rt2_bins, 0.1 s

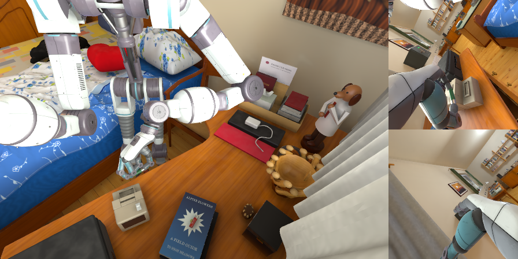R 763 -147 583, 75 66 -2, 63 -71 31, 119, tips 21 -14 152, 30 130 154, 6 130 155. L 451 83 136, 39 14 -91, -66 73 -17, 25, tips 24 -28 133, 25 -90 135, 9 -56 78. Camera 850 250 833, -67 6 -74, 3 100 5

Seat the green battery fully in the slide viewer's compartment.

0 128 128 128 128 128 128 0 128 128 128 128 128 128 128 128 128 137 117 122 134 134 111 234 128 128 128 128 128 128 128 128 128
